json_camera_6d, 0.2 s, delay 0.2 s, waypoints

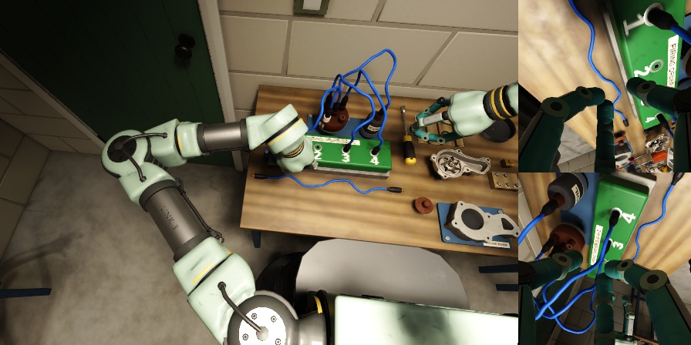R 384 -106 639, -38 13 91, -40 87 -29, 18, tips 0 -33 146, 7 4 147, -8 4 147. L 111 -22 706, 30 24 92, -7 -96 27, 17, tips 0 33 146, 7 -4 147, -8 -3 147. Base. Camera 796, -1 -38 -93
{"right": {"position": [0.384, -0.106, 0.639], "rotation": [0.832, 0.481, 0.277, -0.403, 0.867, -0.294], "gripper": 0.018, "thumb": [0.000, -0.033, 0.146], "index": [0.007, 0.004, 0.147], "middle": [-0.008, 0.004, 0.147]}, "left": {"position": [0.111, -0.022, 0.706], "rotation": [-0.952, 0.145, 0.268, -0.068, -0.959, 0.275], "gripper": 0.017, "thumb": [0.000, 0.033, 0.146], "index": [0.007, -0.004, 0.147], "middle": [-0.008, -0.003, 0.147]}, "base": [0.000, 0.000, 0.000]}

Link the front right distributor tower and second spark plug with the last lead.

{"right": {"position": [0.397, -0.074, 0.650], "rotation": [0.968, 0.242, 0.071, -0.216, 0.940, -0.263], "gripper": 0.016, "thumb": [0.000, -0.034, 0.146], "index": [0.006, 0.004, 0.147], "middle": [-0.007, 0.004, 0.146]}, "left": {"position": [0.050, -0.024, 0.717], "rotation": [-0.992, -0.094, 0.089, 0.113, -0.963, 0.243], "gripper": 0.018, "thumb": [0.000, 0.034, 0.146], "index": [0.007, -0.004, 0.147], "middle": [-0.007, -0.004, 0.147]}, "base": [0.001, 0.000, 0.001]}
